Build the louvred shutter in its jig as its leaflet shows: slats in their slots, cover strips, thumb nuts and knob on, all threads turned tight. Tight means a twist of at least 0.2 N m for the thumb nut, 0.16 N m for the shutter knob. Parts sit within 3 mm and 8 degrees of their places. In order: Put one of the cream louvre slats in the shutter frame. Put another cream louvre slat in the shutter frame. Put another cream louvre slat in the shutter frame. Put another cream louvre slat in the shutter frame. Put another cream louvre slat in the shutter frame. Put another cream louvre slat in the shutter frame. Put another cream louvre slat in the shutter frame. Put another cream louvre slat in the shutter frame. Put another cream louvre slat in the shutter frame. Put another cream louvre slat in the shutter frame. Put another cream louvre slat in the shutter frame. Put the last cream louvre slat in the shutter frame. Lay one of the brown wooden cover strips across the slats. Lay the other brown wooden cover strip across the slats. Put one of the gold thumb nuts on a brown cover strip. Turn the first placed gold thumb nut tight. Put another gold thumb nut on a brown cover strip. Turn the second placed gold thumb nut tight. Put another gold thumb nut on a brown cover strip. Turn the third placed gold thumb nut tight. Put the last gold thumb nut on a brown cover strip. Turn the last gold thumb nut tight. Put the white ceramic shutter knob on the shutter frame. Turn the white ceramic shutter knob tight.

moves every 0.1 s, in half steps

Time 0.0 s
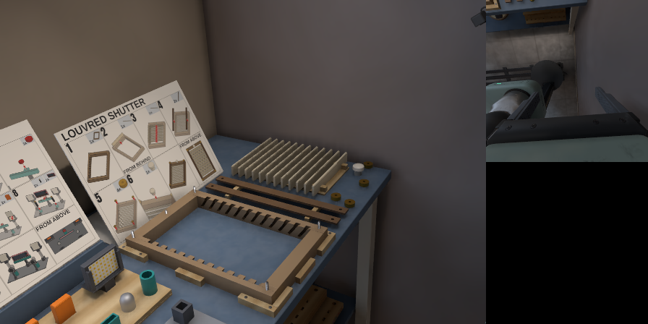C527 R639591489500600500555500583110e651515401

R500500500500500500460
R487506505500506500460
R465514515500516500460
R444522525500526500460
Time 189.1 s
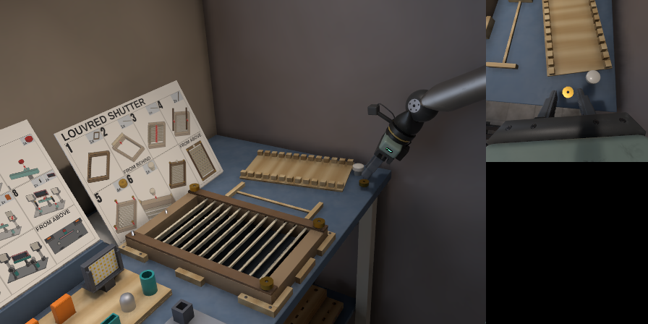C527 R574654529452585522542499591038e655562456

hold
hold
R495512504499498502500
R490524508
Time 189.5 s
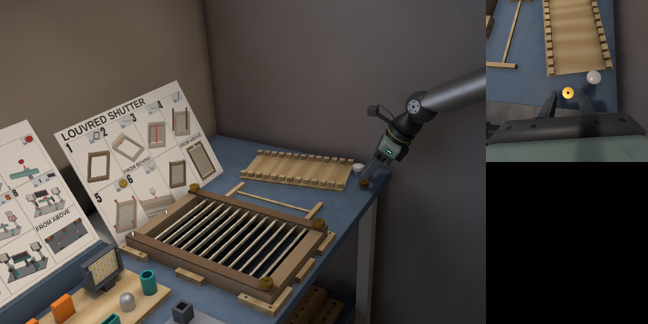C527 R574655530452585522541500591038e655563457

R493532507
R495530504
R499528502
R500522500
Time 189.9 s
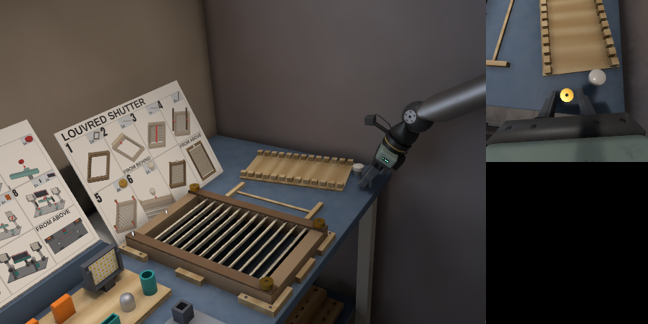C527 R573662531452585521541500591038e654567460

R500512500
hold
R500500500
R500500500500500500462
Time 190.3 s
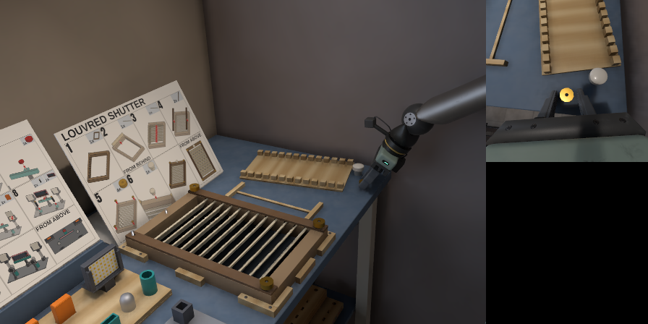C527 R573663531452585522541500591038e654568460

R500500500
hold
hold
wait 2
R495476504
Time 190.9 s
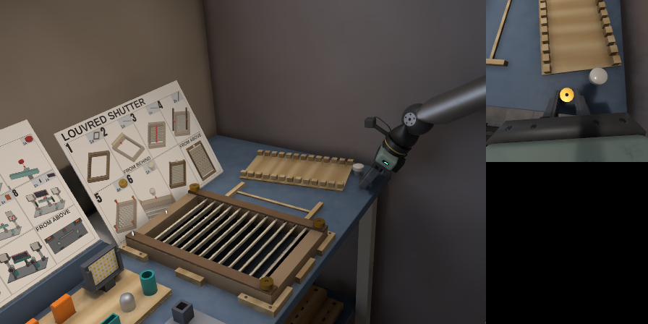C527 R573662531452585521541500591026e654568460

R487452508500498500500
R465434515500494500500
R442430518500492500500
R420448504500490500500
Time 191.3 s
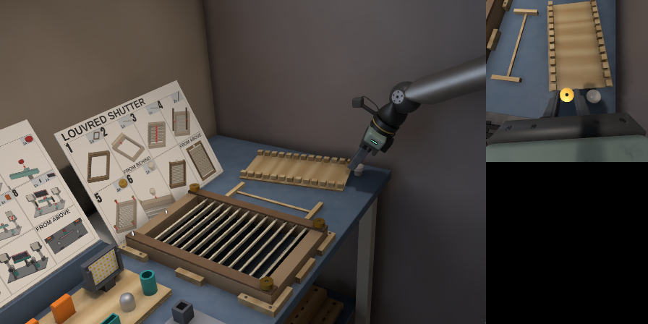C527 R563648534451585519537500593026e649564460

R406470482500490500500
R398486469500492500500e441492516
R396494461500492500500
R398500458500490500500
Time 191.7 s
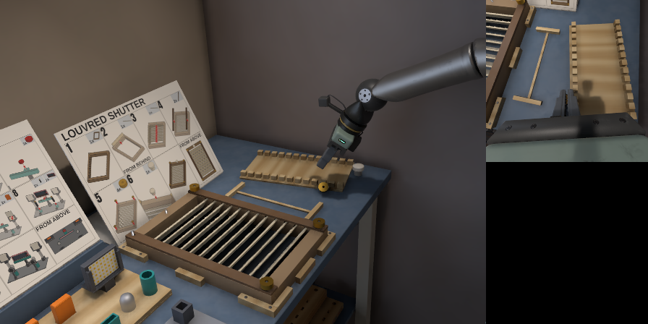C527 R540645527450585515530500595000e636562464

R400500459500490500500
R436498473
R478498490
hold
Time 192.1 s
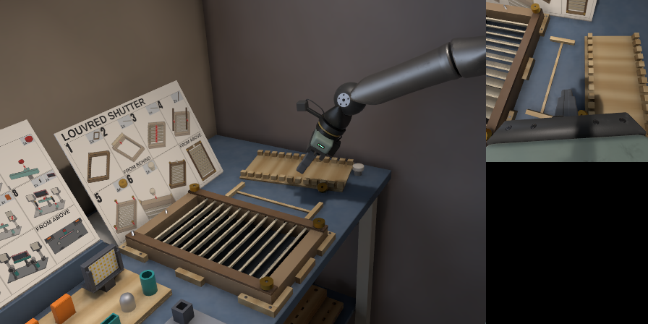C527 R529645522449585514527500596000e627560465

R502502501
R500500500500500500540
R506502499498482492500
R514506497497452479500
